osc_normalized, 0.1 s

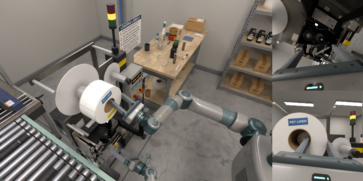R 866 -32 1426, 92 -23 32, -21 -97 -11, 65. L 826 71 1017, 95 -30 -7, -23 -53 -82, 128. Base. Camera 541 501 2043, 25 -68 -69, -94 -34 0

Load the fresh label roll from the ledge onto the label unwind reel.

[0.018, -0.005, -0.001, 0.003, -0.009, 0.002, 0.14, 0.000, 0.000, 0.000, 0.000, 0.000, 0.000, -1.00, 0.000, 0.000, 0.000]
